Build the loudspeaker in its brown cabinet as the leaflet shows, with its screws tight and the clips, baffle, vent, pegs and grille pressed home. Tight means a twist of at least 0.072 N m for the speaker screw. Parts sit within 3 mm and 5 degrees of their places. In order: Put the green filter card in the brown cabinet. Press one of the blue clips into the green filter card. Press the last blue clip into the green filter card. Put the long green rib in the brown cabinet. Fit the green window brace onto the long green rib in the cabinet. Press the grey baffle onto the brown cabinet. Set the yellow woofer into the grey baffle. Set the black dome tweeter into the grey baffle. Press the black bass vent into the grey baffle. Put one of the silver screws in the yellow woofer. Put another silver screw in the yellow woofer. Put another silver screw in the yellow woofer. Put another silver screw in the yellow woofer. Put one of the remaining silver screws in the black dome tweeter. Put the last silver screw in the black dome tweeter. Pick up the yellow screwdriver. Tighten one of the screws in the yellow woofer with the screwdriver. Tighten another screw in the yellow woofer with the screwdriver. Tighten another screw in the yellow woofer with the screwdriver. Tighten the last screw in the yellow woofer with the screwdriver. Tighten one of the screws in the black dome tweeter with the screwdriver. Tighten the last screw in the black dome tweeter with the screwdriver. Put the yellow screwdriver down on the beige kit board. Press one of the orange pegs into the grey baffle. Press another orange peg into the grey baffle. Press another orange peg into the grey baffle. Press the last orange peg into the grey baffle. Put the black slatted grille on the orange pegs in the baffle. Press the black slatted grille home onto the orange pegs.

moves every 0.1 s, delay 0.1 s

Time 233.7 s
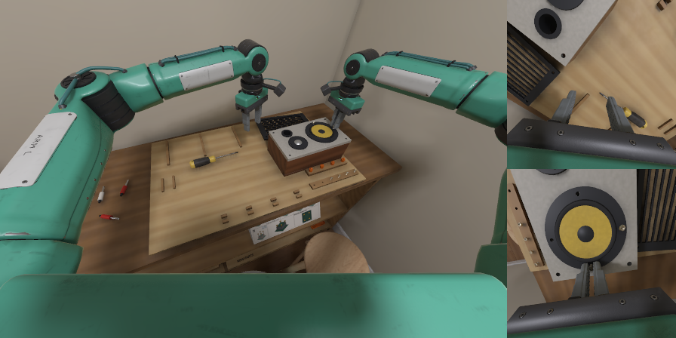C551 R579602391501600499462501593008e627541312 L497595382501600500439501420052e418546333 E500550

R499504499
R499504499
hold
hold
R499501499500500500510
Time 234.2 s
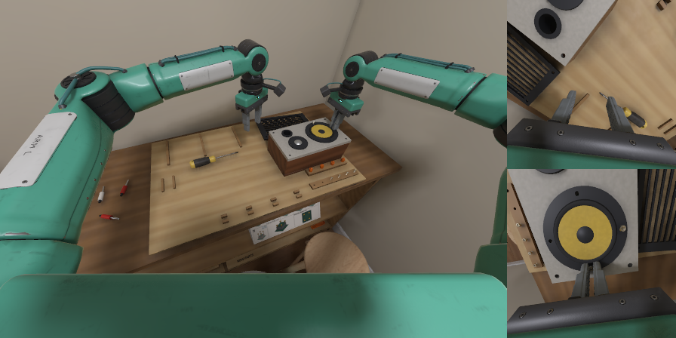C551 R579604391500600499462501593008e627542313 L496595382501600500439501420052e418546334 E500550

R499501499500500500507
hold
hold
R498495498
R498488497
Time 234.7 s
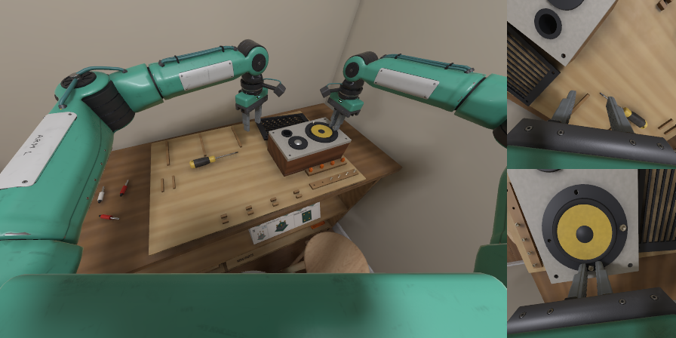C551 R579604391500600499462501593015e627542312 L496595382501600500439500420052e418546333 E500550

R497486487500500500505
R496489471e513494487
R494495457e519494480
R493500450500501500500
R492505449
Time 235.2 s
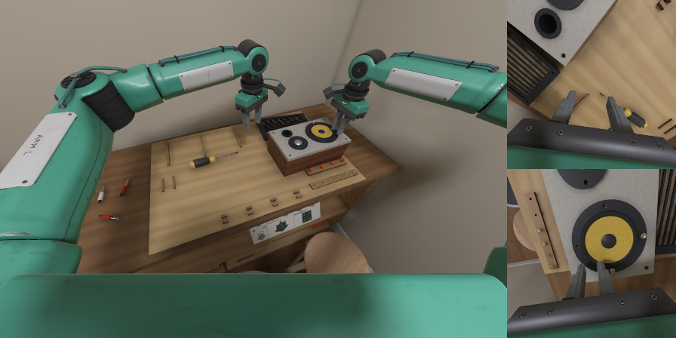C551 R577600378500600499462501593020e633539307 L497595382501600500439501420052e418546333 E500550

R492509451500501500500
R492516454
R493523459500501500500e512509486
R494530464e508509490
R494536469
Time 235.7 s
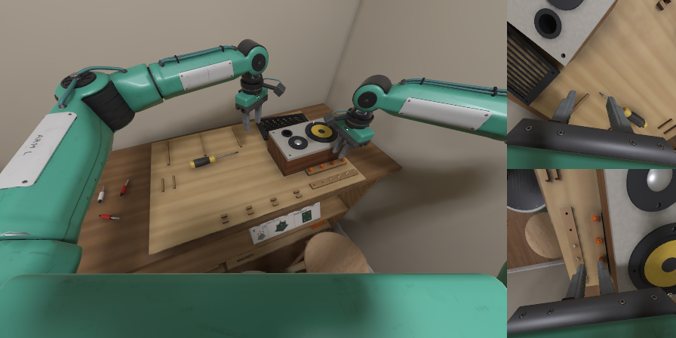C551 R574609355500600500464500593020e643543296 L496595383501600500439501420052e418546334 E500550

R495534476
R497525483
R498515490
R498506495
hold
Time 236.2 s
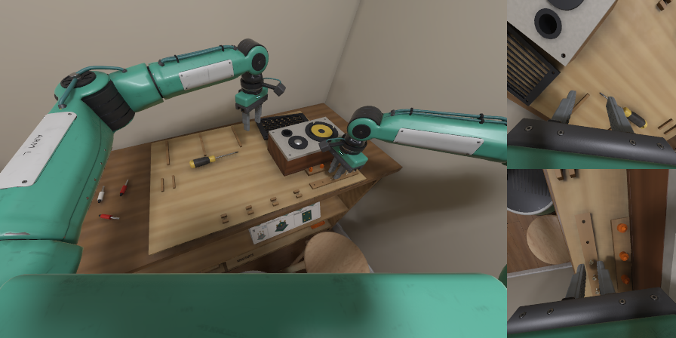C551 R572622346500600500464500593020e646548293 L496595383501600500439501420052e418546334 E500550

hold
hold
R499503499
R499508499
R500511499
R500510500
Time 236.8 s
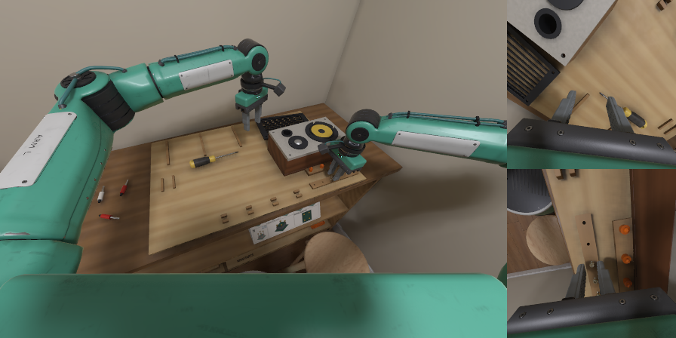C551 R572624346500600500464500593020e646549293 L496595383501600500439501420052e418546334 E500550

R499506499
hold
hold
hold
R499499499500501499480
hold
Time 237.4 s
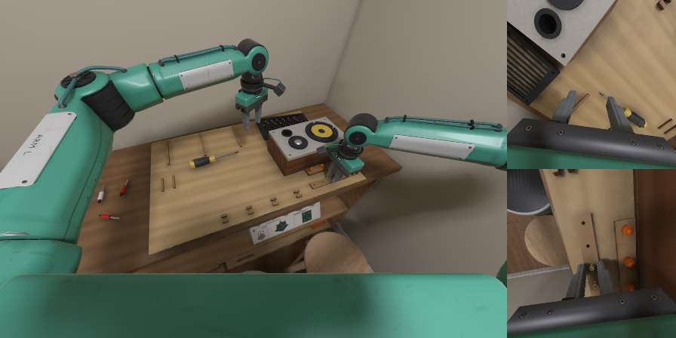C551 R572627346500600500464500593020e646550293 L496595383501600500439501420052e418546334 E500550

R499499500500500500500
hold
hold
R499498499
R499494499
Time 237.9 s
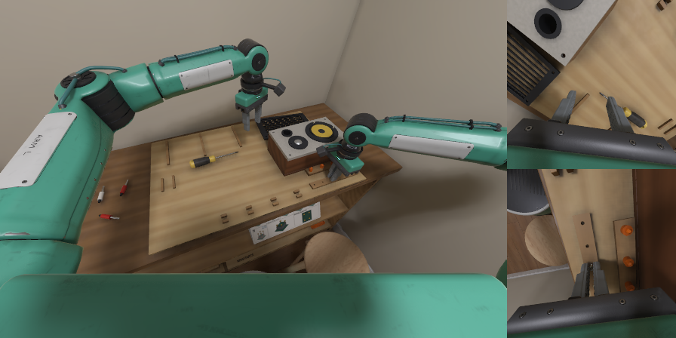C551 R572627346500600500465500594008e645550294 L496595383501600500439501420052e418546334 E500550

R499487499
R499477502e498489501
R499466509
R499459516
R498456521500499500500
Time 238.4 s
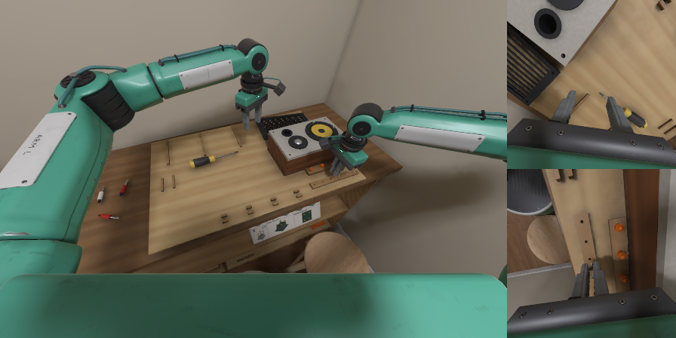C551 R572620347500600500465500594008e645546293 L496594383501600500439501420052e418546334 E500550

R498459525
R498463530
R498472536500499500500e483488520
R497482541e479490524
R497493536501499500500e481496522
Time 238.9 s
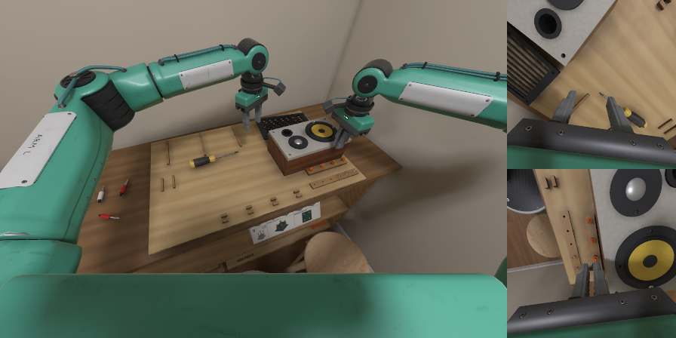C551 R572599362500600499463501593008e639539300 L496594383501600500439501420052e418546334 E500550

R498502523e487501515
R499505509
hold
R499499499
hold
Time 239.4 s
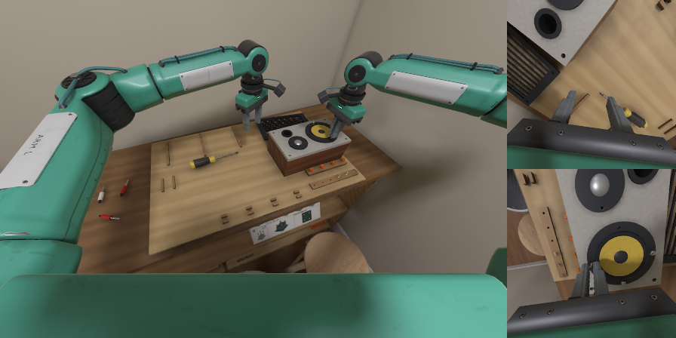C551 R571599373500600500462500593008e634539305 L497595382501600500439500420052e418546333 E500550

R499499500
R499501499
R499504499
R499506499
R499507499
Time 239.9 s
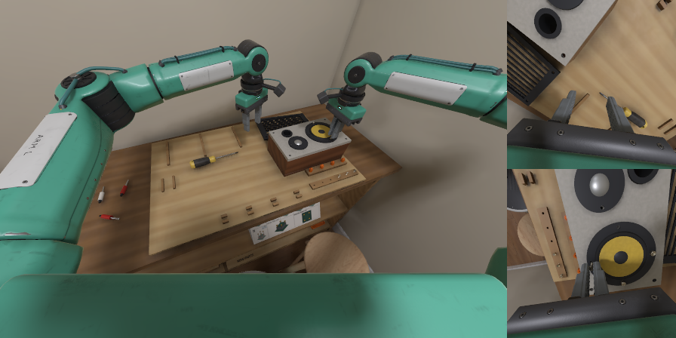C551 R571600373500600500462500593008e634539305 L496595382501600500439501420052e418546334 E500550

R499505499
R499505499
hold
hold
R499502498
R499500498
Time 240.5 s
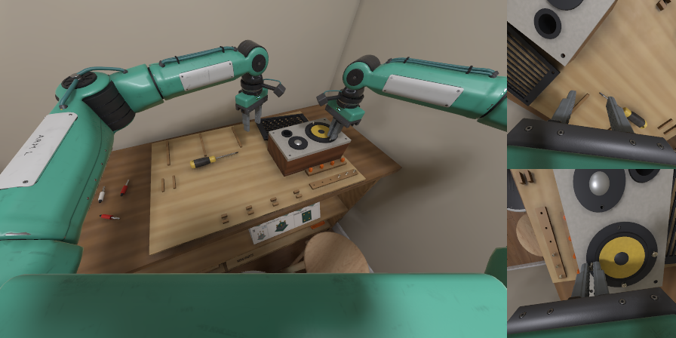C551 R571601374500600500463500593008e634540306 L497595383501600500439501420052e418546334 E500550

hold
hold
R500501498
R500501499
hold
R499501500
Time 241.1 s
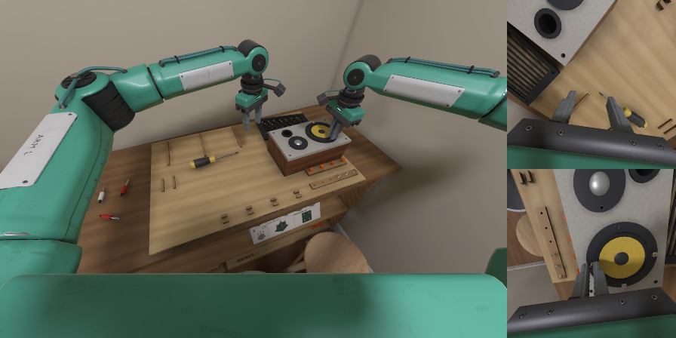C551 R571601374500600500462500593008e634540306 L497595383501600500439501420052e418546334 E500550

R499501499
R498501499
R499503498
R499504498
R499505498
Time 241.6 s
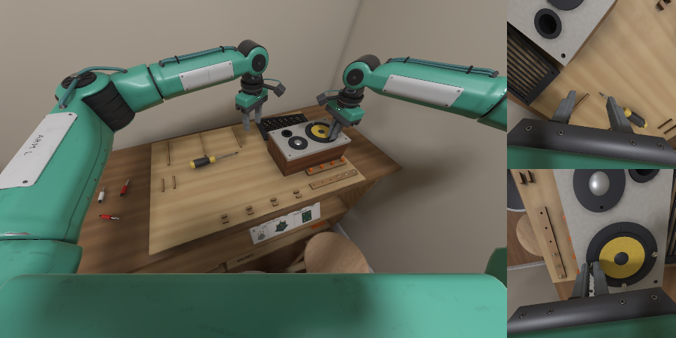C551 R571601374500600501463500593008e634540306 L497595383501600500439501420052e418546334 E500550

hold
hold
R499502498
R500500497
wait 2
R499499499
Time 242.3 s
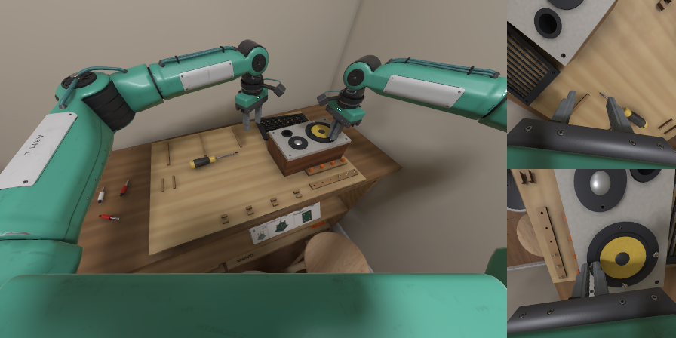C551 R571601373500600500462500593008e634540305 L497595382501600500439500420052e418546333 E500550

R500499500
R499499501
R498499501
R497499500
R497499498
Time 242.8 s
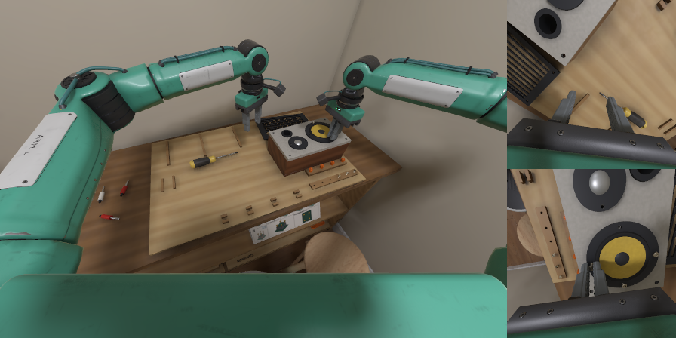C551 R571601374500600500463500593008e634540306 L496595383501600500439501420052e418546334 E500550

R498501498
R500502499
R500502499
hold
hold
R500498499
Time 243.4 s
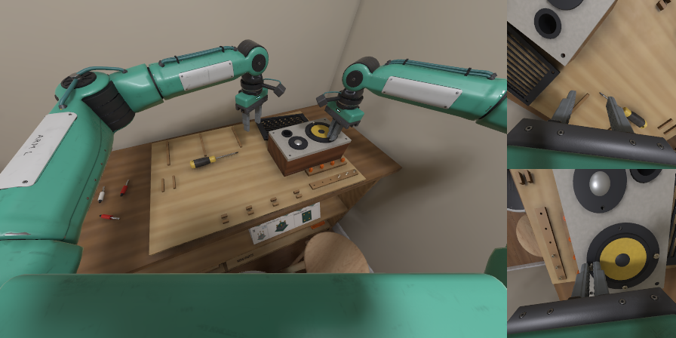C551 R571602373500600500462500593008e634541306 L497595383501600500439501420052e418546334 E500550

R500494499
R500491499
R499490499
hold
hold
